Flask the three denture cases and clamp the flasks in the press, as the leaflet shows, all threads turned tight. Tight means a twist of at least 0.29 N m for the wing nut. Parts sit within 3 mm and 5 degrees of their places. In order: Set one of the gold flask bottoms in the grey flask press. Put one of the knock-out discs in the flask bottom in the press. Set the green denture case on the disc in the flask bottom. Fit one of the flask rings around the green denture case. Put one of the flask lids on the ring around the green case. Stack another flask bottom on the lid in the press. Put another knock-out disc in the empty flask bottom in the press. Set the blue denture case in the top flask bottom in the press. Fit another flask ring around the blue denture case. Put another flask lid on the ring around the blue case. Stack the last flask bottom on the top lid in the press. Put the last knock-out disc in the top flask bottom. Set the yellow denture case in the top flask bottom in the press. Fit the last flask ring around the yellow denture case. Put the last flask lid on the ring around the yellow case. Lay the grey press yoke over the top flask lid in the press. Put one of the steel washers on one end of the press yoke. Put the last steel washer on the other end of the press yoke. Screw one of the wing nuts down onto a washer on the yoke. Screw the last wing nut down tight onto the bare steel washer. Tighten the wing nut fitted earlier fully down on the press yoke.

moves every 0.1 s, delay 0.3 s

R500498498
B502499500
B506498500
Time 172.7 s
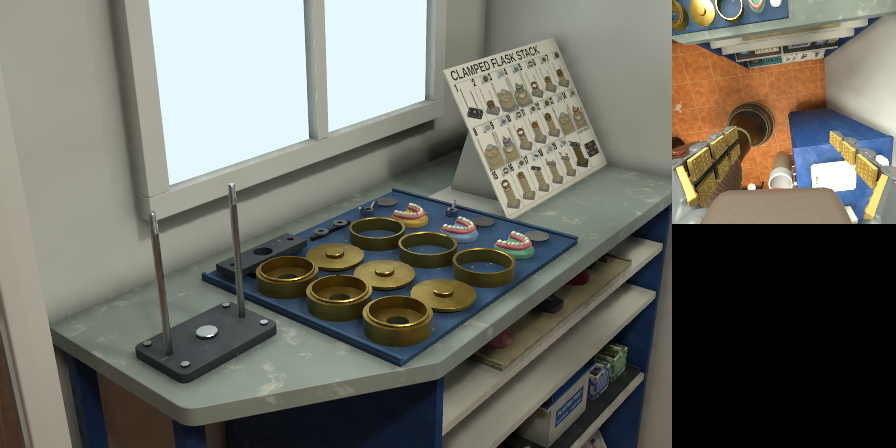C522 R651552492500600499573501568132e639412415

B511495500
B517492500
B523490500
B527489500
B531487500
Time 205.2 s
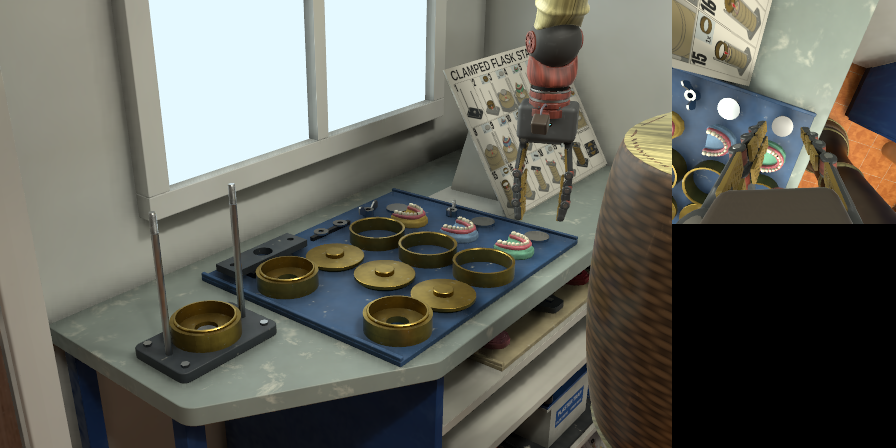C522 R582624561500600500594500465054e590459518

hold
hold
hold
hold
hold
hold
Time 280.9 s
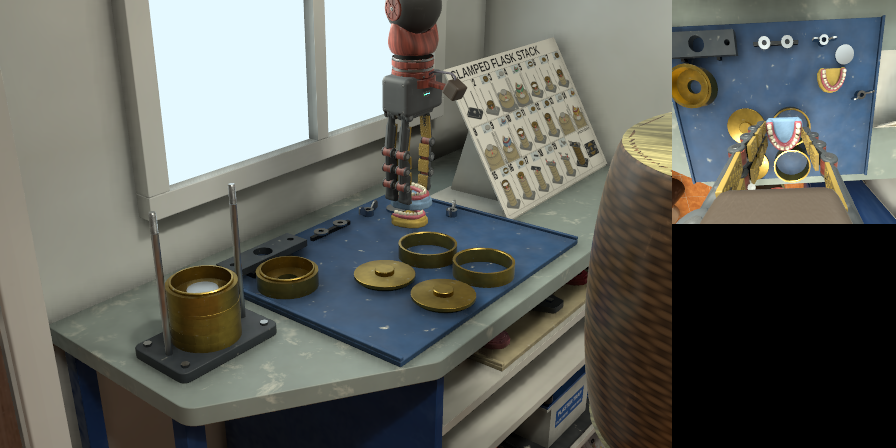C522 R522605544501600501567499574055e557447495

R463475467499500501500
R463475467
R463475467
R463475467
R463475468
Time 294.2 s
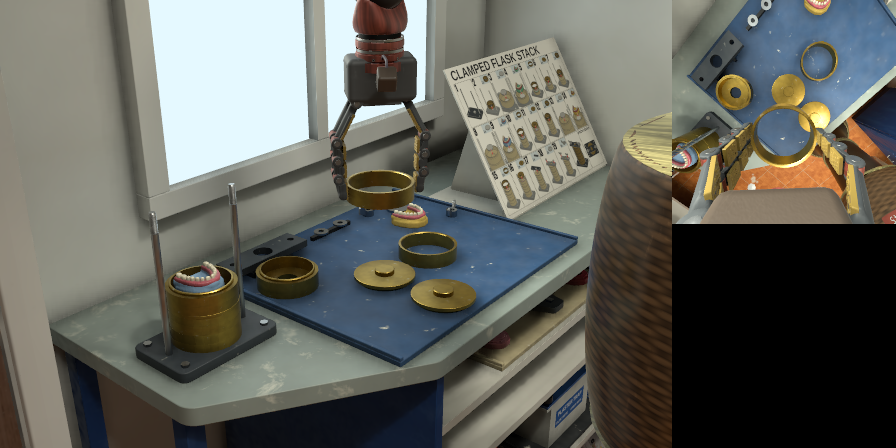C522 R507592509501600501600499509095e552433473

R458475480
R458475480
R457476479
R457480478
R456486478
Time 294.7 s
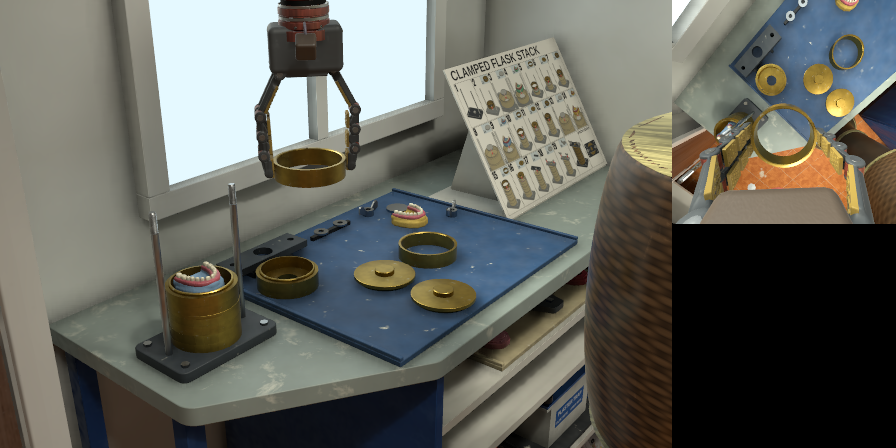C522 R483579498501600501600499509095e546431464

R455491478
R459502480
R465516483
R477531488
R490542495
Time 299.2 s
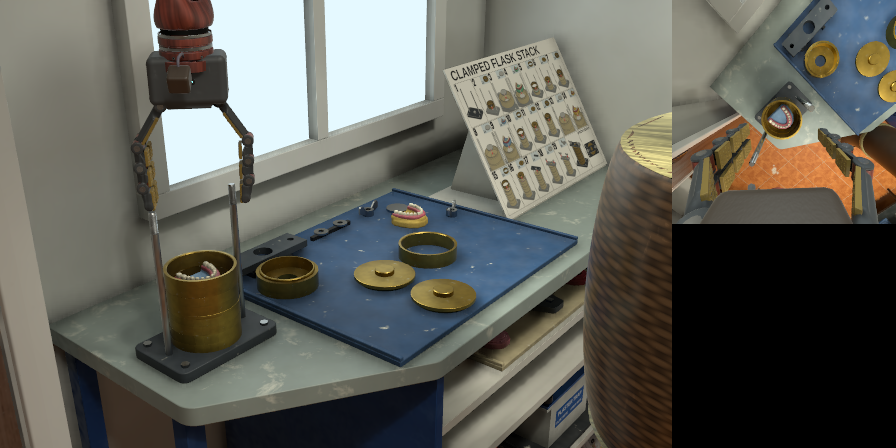C522 R455583487499600500600501510104e530442460

R546504531500499499460
R544512531500499499463
R542519529
R540525528500499500500
R538529526501499500500
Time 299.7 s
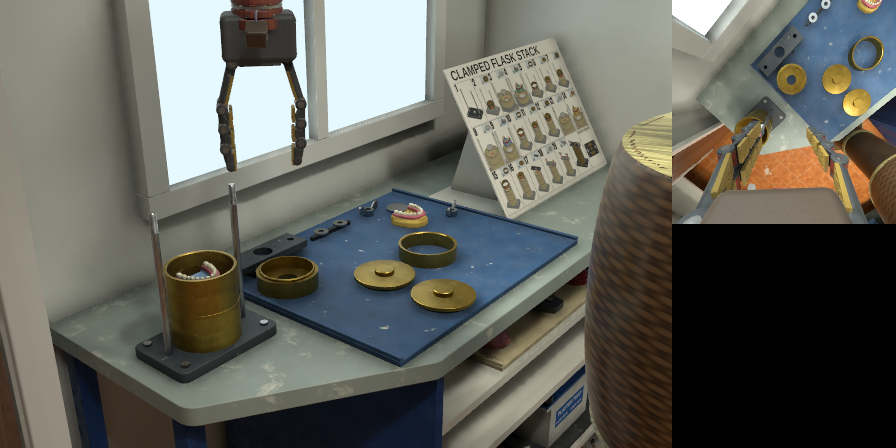C522 R478580502499600499599501512063e543434467

R538532525501498499500
R536533524
R535535524501499500500
R534536524501499500500
R532537522
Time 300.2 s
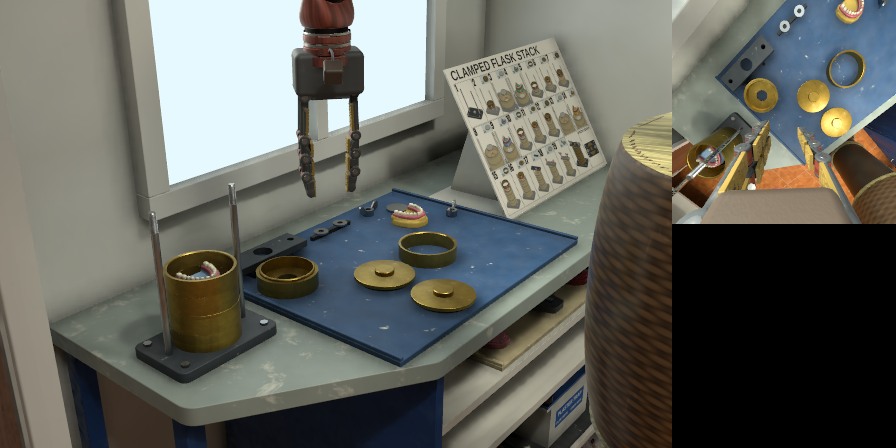C522 R498596516500600499599500514045e547440479

R526540518501499500500
R520541513
R512533507501499500500
R505521503
R502509500
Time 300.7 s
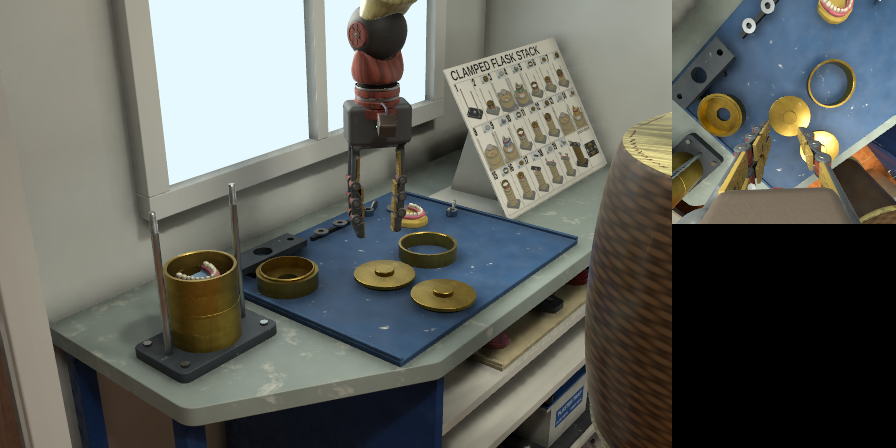C522 R514618526500600499599500516045e547454492

hold
hold
hold
R500507501
R500516501
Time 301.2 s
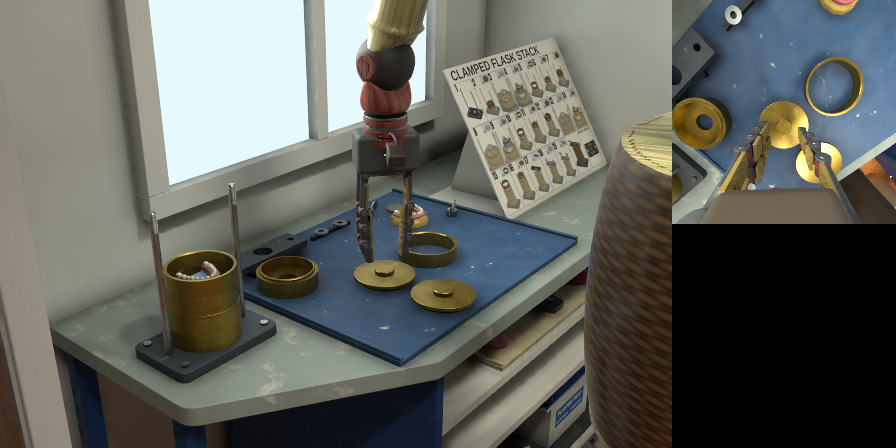C522 R515624526500600500599500516045e546459494

R501518500
R501513500
R502506500
hold
hold
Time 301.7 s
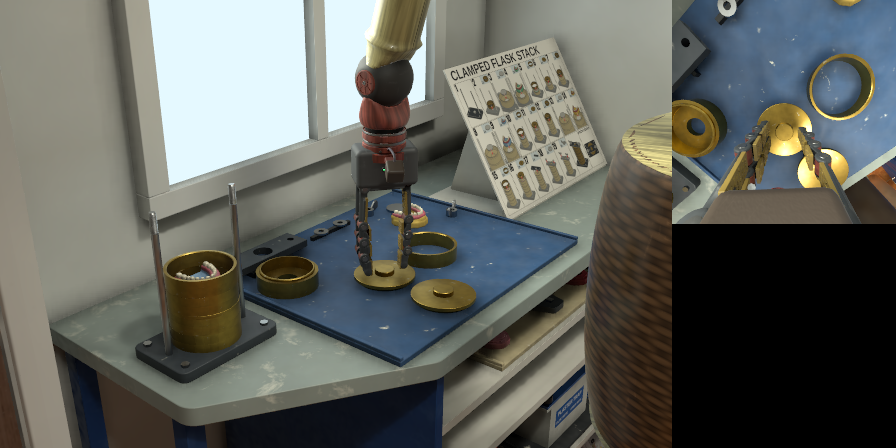C522 R514631527500600500599500516045e544465496

R501498500500500500460
R501498500500500500460
R501498500500500500460
hold
R501498500500500501460
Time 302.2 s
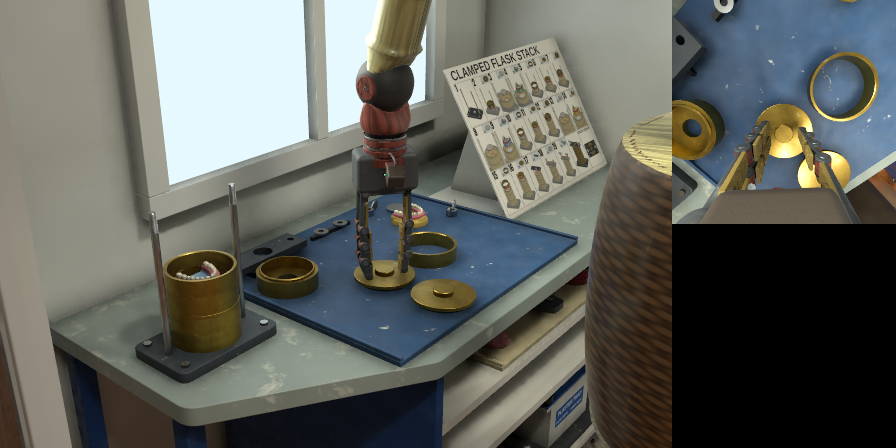C522 R514632527500600500599500516045e544465497

R501499500500500501464
hold
hold
R501497500
R501491499
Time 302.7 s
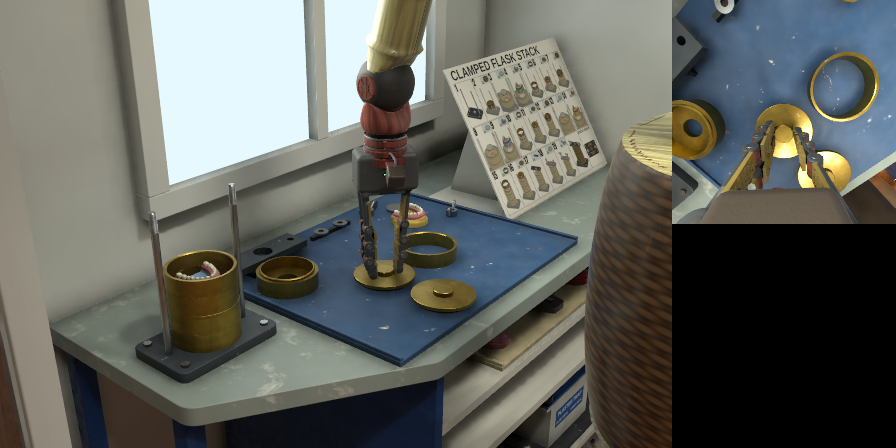C522 R514632527500600500599500516030e544465497

R500481498
R495466496500500500500
R490453492
R482450486
R476453482
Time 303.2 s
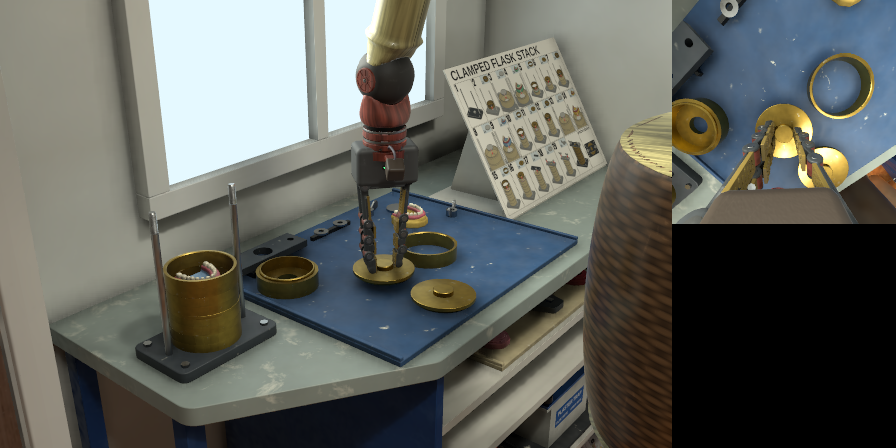C522 R513625526500600500599500516030e545460494

R473456480
R471455480
R472455480
R473455480
R473454479
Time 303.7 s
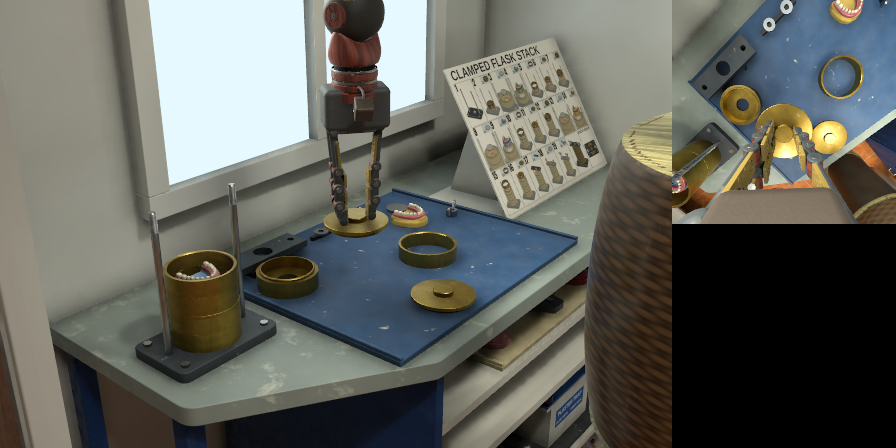C522 R500601517500600500599500516030e546443480

R472455479
R471456479
R469460478
R464469474
R460479471
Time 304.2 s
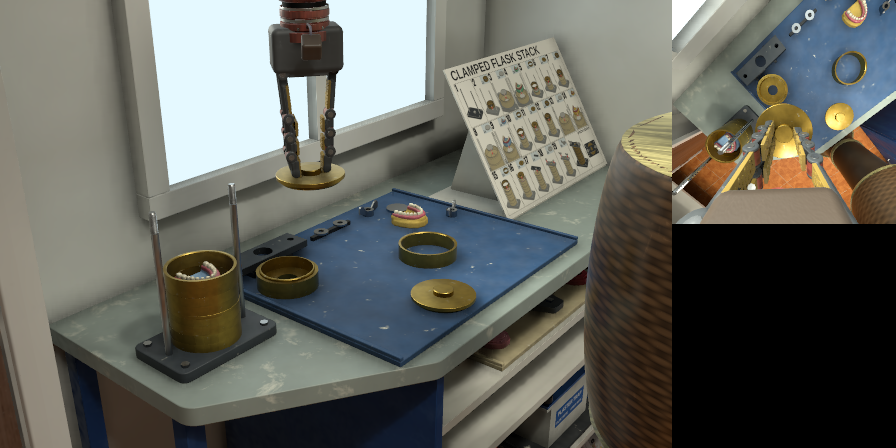C522 R485579507500600500599500516030e547433468

R458489469
R458495470
R462505471
R467513475
R480530484
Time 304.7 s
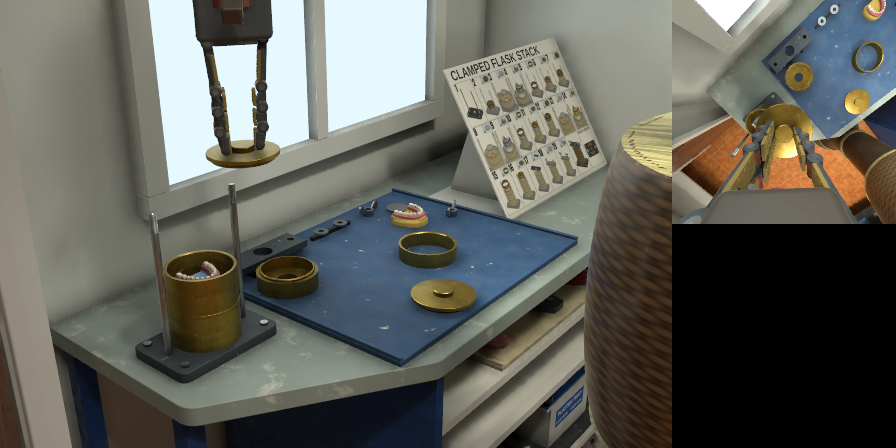C522 R462571492501600500599499516030e538434460

R492542494
R500548499
R502544501
R502532501
R503520501
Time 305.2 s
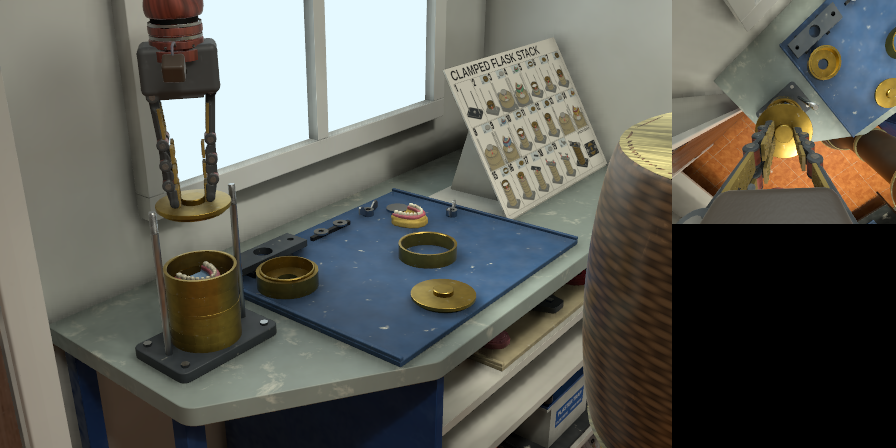C522 R451590485501600500599499516030e525448459

R503507500
hold
hold
hold
R501501501
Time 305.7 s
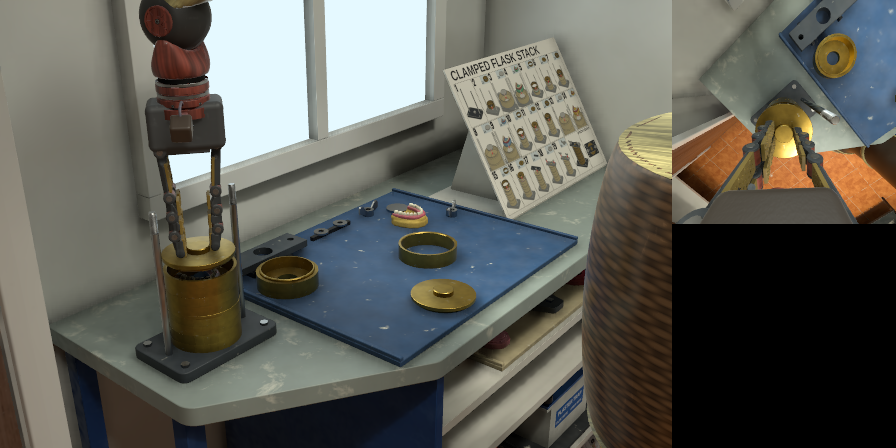C522 R451601485500600500599500516030e522455460

R501505501
R502505501
R502503500
R502501500
R502502500
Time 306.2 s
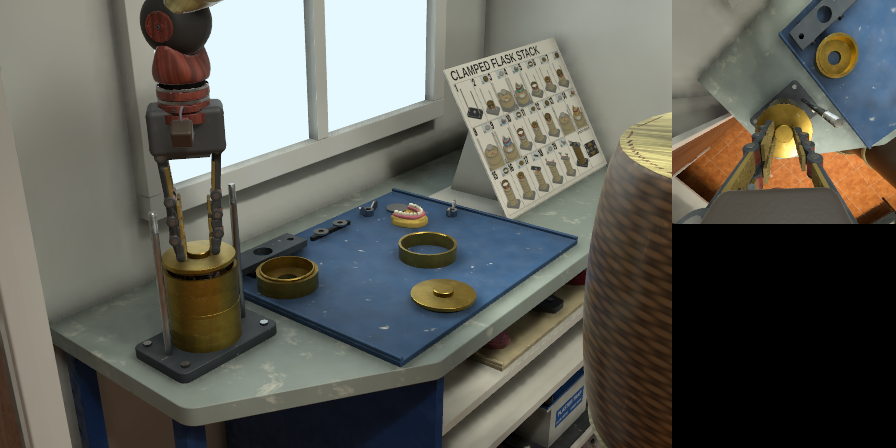C522 R451604485500600500599500516030e521457461

hold
hold
hold
R502500500500500501510
hold
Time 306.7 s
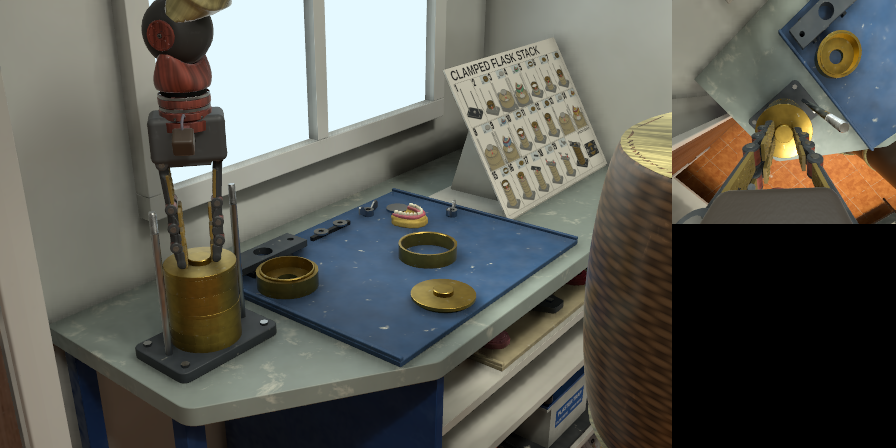C522 R452605485500600500599500516030e520458461

hold
hold
R502500500500500500500
hold
R502498499
R502490499
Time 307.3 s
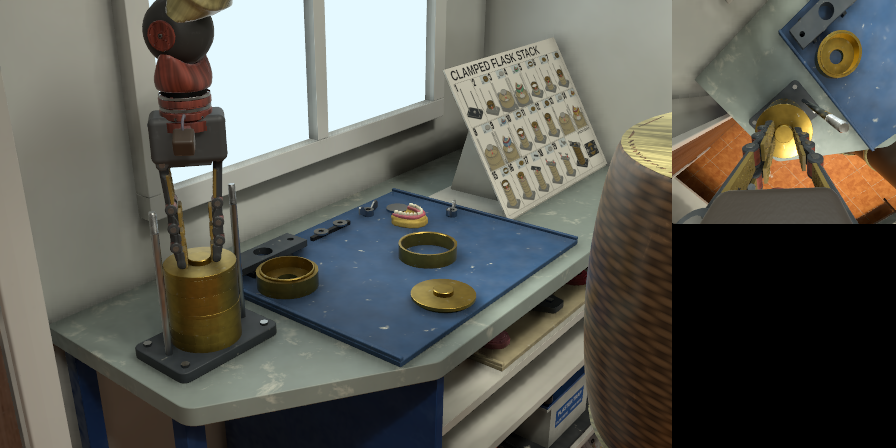C522 R451606485500600500599500516035e520458462

R503480500
R502466500
R503456500500500500540
R503449503500500500540
R507452508500500500540
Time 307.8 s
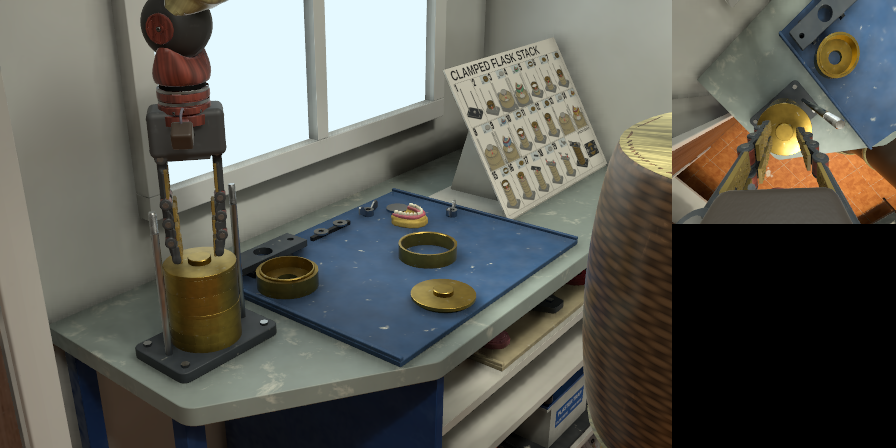C522 R452600485500600500599500516040e523453461

R514464520500499500540
R521478532500498499540
R526489541499498499540
R527497544500499500540
R528507543500498500540
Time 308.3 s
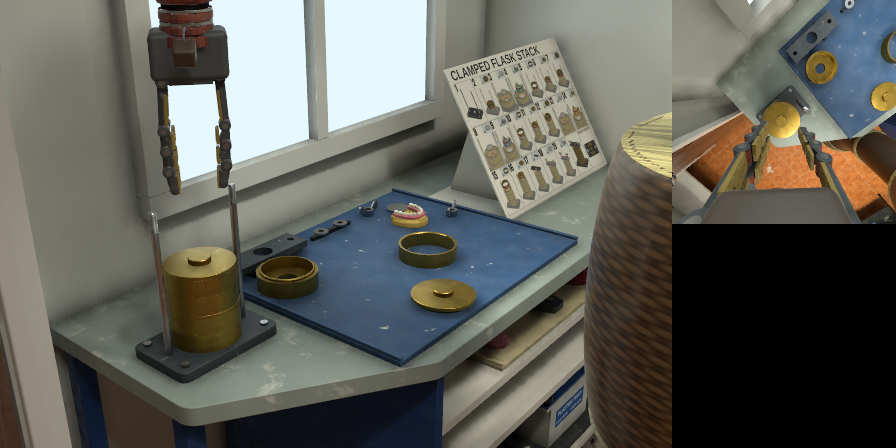C522 R456579491499600500598501517054e533440462

R525515538
R520529529501498499500
R514541521501497499500
R510548514
R509549513501498501500
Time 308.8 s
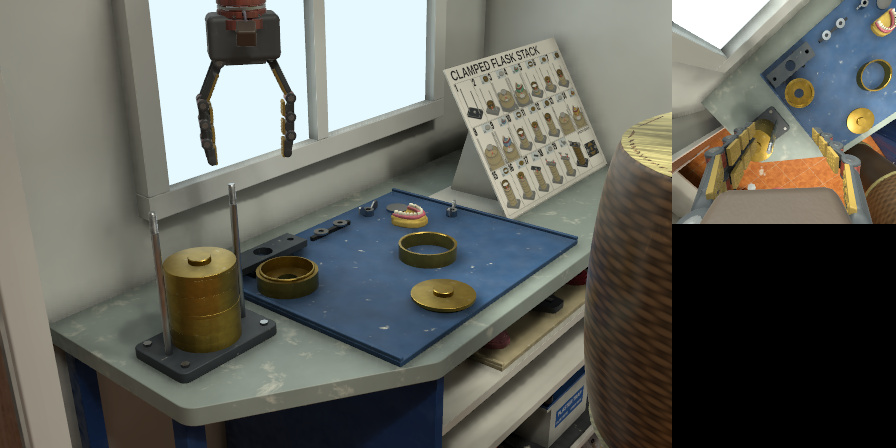C522 R469582513499600499598501520098e537443474

R509548513501498501500
R510548512501498501500
R509545511501498501500
R507541509
R505531506
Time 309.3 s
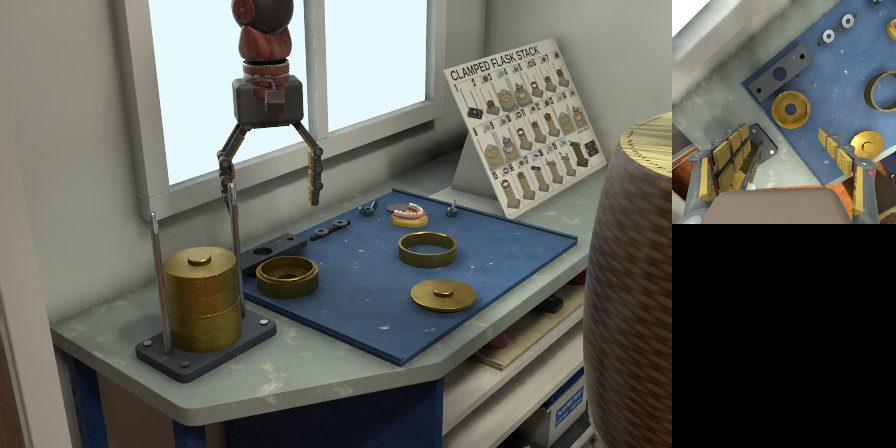C522 R475609521500600499597500525107e531460483

R503520502
R502508500
R502501499500499500500
hold
hold
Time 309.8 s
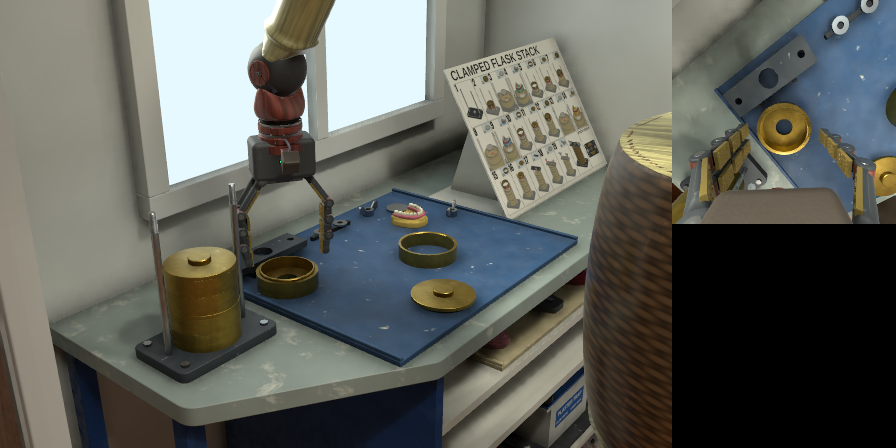C522 R477626524500600499597500526107e528471488

R501506500
R501513500
R502515499
R501511500
R501505500501500501500
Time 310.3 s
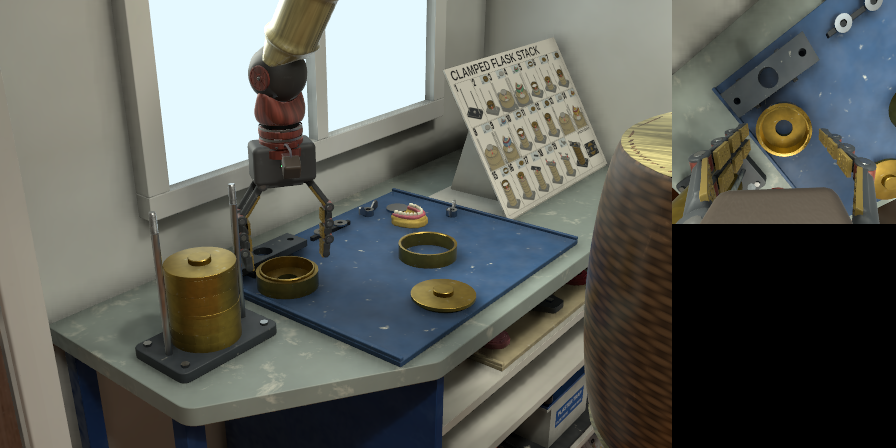C522 R477629524500600499596500527107e527474488

hold
hold
R502498500500500500460
R502499500500500500460
R501499500500500500460
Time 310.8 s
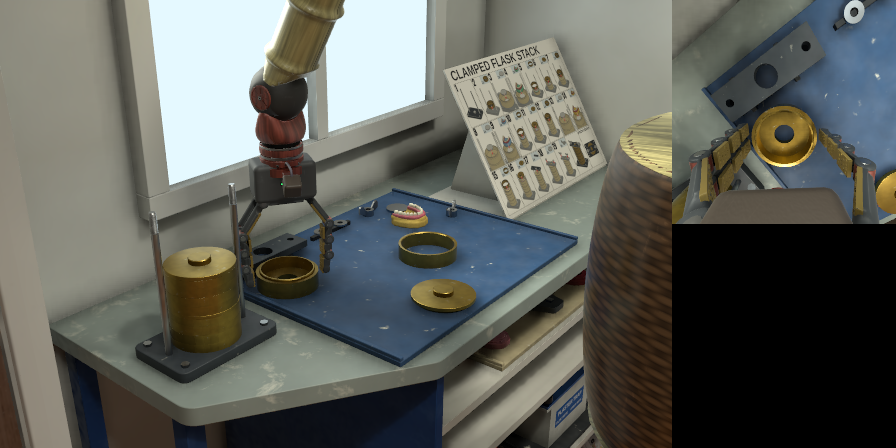C522 R477633524500600500596500527107e527476489

R501498500
hold
R502498500500500500460
R502498500500500500460
R502498500500500500490
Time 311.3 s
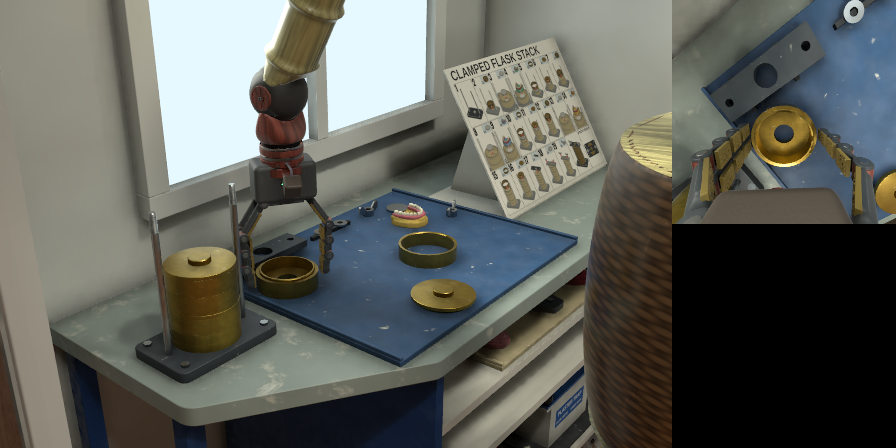C522 R477633524500600500596500527099e527477489

R502498500500500500490
R502498500500500500490
R502497499
R501490499
R501480499
